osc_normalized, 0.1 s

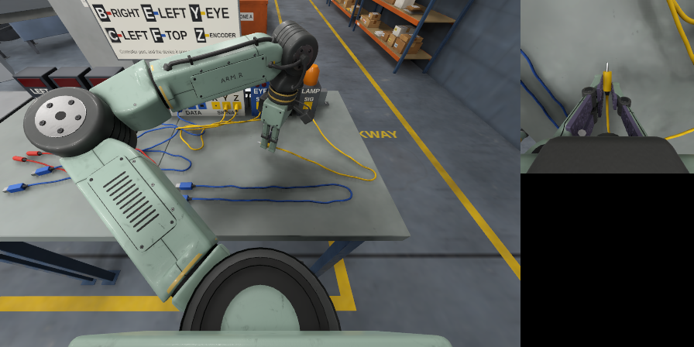R 641 -29 54, 6 13 -99, 90 -43 0, 13. Base. Head 0 52. Camera 231 0 427, 62 0 -78, 0 -100 0

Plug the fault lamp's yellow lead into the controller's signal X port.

[0.043, 0.070, 0.118, -0.003, -0.001, -0.136, 1.00, 0.000, 0.000, 0.000, 0.000, 0.000]
